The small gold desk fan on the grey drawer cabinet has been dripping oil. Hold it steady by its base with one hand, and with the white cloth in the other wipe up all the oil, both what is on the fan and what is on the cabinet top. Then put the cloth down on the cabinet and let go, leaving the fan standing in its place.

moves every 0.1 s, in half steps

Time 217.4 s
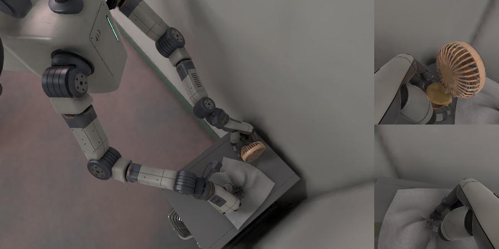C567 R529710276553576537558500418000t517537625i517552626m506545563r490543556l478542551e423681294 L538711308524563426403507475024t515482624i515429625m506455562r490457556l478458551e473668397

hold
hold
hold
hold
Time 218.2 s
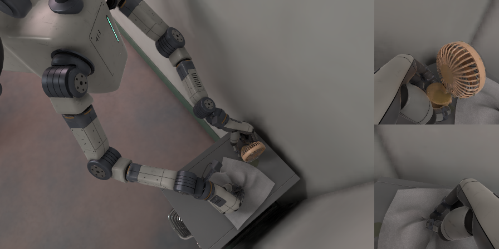C567 R529710276553576537558500418000t517537625i517552626m506545563r490543556l478542551e423681294 L538711308524563426403507475024t515482624i515429625m506455562r490457556l478458551e473668397

R497502502498504501500
R493502504498508501500
R490504506501510502500
R489504509501510502500
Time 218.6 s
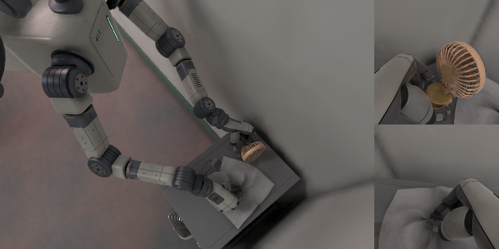C567 R527710277555576534553500415000t517537625i517552626m506545563r490543556l478542551e422683297 L538711308524563426403507475024t515482624i515429625m506455562r490457556l478458551e473668397

R489502509498512501500
R489502509498514501500
R487502510500512500500
R489502509500510500500
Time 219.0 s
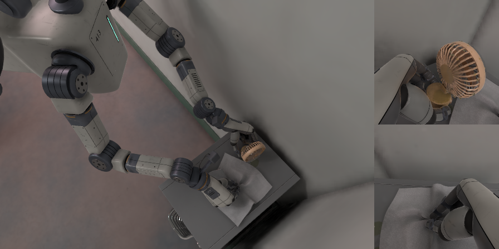C567 R525710279558577529545500411000t517537625i517552626m506545563r490543556l478542551e420686302 L538711308524563426403507475024t515482624i515429625m506455562r490457556l478458551e473668397

R491502508501510502500
R491502505501510502500
hold
hold
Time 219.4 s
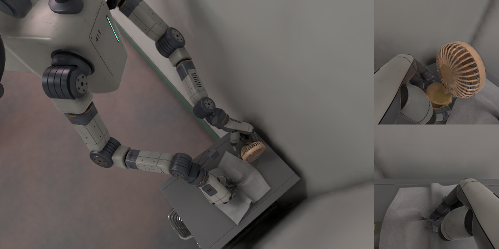C567 R524710279559577526540500408000t517537625i517552626m506545563r490543556l478542551e420687305 L538711308524563426403507475024t515482624i515429625m506455562r490457556l478458551e473668397

hold
hold
hold
hold
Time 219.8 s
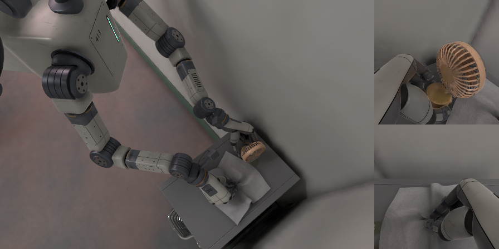C567 R524710279559577526540500408000t517537625i517552626m506545563r490543556l478542551e420687305 L538711308524563426403507475024t515482624i515429625m506455562r490457556l478458551e473668397

hold
hold
hold
hold
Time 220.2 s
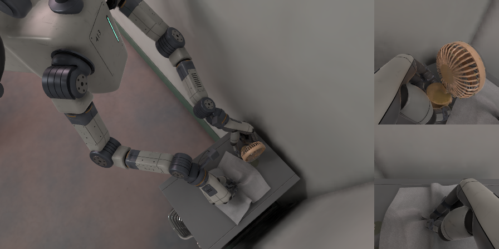C567 R524710279559577526540500408000t517537625i517552626m506545563r490543556l478542551e420687305 L538711308524563426403507475024t515482624i515429625m506455562r490457556l478458551e473668397

hold
hold
hold
L502500503
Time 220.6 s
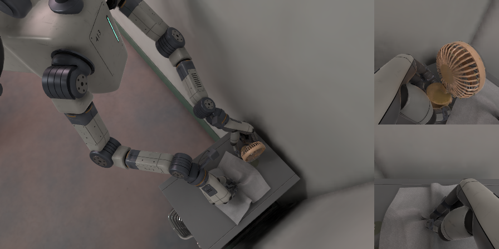C567 R524710279559577526540500408000t517537625i517552626m506545563r490543556l478542551e420687305 L538711308524563426403507475024t515482624i515429625m506455562r490457556l478458551e473668397

L504500507
R504502502 L506500510
R508502507 L508500509
R511502510 L508500509
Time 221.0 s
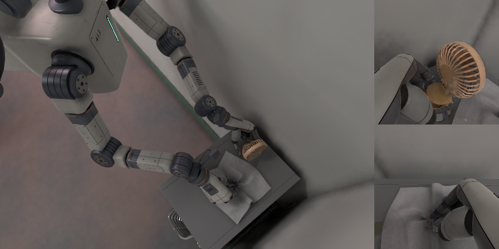C567 R525710280558577526540500408000t517537625i517552626m506545563r490543556l478542551e421687305 L539711310524563426403507475024t515482624i515429625m506455562r490457556l478458551e474668399

R513502511 L508500509
R513502511500498500500 L504498507
R512502509
R513502502500500500500
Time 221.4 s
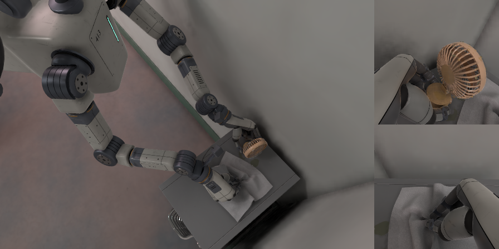C567 R527710282558577526541500409000t517537625i517552626m506545563r490543556l478542551e423687306 L540710312524563426403507475024t515482624i515429625m506455562r490457556l478458551e474669400

R514502496500502500500
R515502494
R516502491500502500500
R516502491
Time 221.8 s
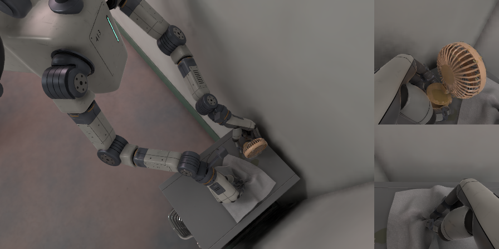C567 R530710280559577525540500408000t517537625i517552626m506545563r490543556l478542551e426687306 L540710312524563426403507475024t515482624i515429625m506455562r490457556l478458551e474669400

R517502493499502498500
R516502495499504498500
R516502495
R516502495500502500500
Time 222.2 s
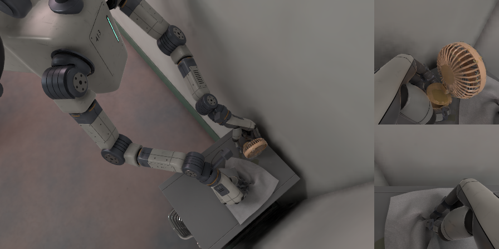C567 R533710279560577524538500407000t517537625i517552626m506545563r490543556l478542551e429686307 L540710312524563426403507475024t515482624i515429625m506455562r490457556l478458551e474669400

R517502493500502500500
R518502494500502500500
R516502495500504500500
R516502495
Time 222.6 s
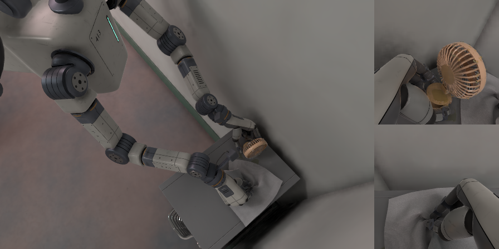C567 R537710277560577523536500407000t517537625i517552626m506545563r490543556l478542551e433686307 L540710312524563426403507475024t515482624i515429625m506455562r490457556l478458551e474669400

R517502493500502500500
R517502493500502500500
R516502495 Lt503476494i503524493
R516502495500502500500
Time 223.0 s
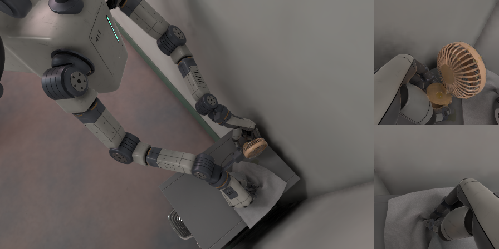C567 R540710276560577522535500406000t517537625i517552626m506545563r490543556l478542551e437684307 L540710312524563426403507475024t515482624i514429625m506455562r490457556l478458551e474669400

R516502495500504500500
R516502495
R514502496500502500500
R510502497
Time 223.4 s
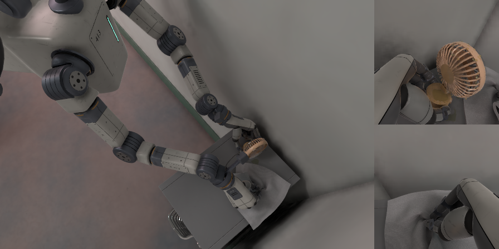C567 R543710275561577521533500406000t516537625i517552626m506545563r490543556l478542551e440683307 L540710312524563426403507475024t515482624i514429625m506455562r490457556l478458551e474669400

hold
hold
R500502500
hold
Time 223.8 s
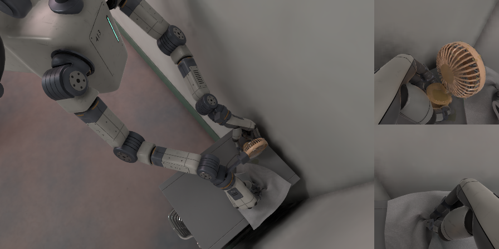C567 R543710275561577521533500406000t516537625i517552626m506545563r490543556l478542551e440683307 L540710312524563426403507475024t515482624i514429625m506455562r490457556l478458551e474669400

hold
hold
hold
hold
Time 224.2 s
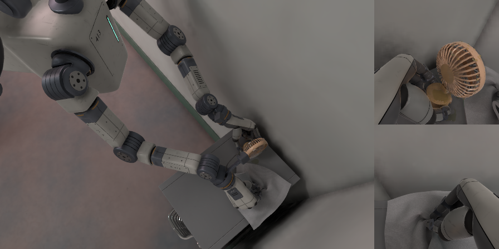C567 R543710275561577521533500406000t516537625i517552626m506545563r490543556l478542551e440683307 L540710312524563426403507475024t515482624i514429625m506455562r490457556l478458551e474669400

hold
hold
hold
hold
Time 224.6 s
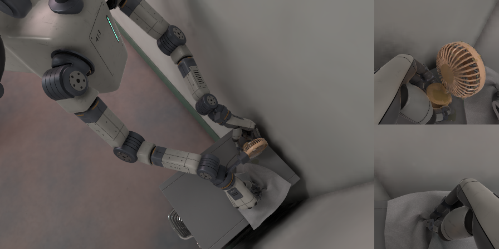C567 R543710275561577521533500406000t516537625i517552626m506545563r490543556l478542551e440683308 L540710312524563426403507475024t515482624i514429625m506455562r490457556l478458551e474669400

hold
hold
hold
Lt501476495
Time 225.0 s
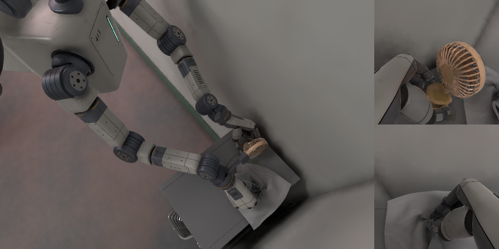C567 R543710275561577521533500406000t516537625i517552626m506545563r490543556l478542551e440683308 L540710312524563426403507475024t515482624i514429625m506455562r490457556l478458551e474669400

hold
R502502503
R504502507
R509502511
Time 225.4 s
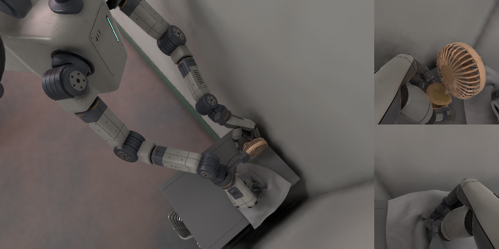C567 R544710276561577521533500406000t516537625i517552626m506545563r490543556l478542551e441683308 L540710312524563426403507475025t514482624i514429625m506455562r490457556l478458551e474669400

R511500515
R511500519e507498505
R512502521
R512502516
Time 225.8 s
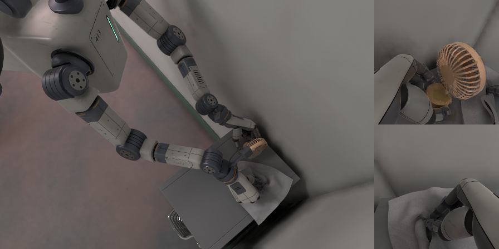C567 R546710279561577521533500406000t516537625i517552626m506545563r490543556l478542551e442683309 L540710312524563426403507475025t514482624i514429625m506455562r490457556l478458551e474668400

R512500516
R510500517
R510502517
R511502515
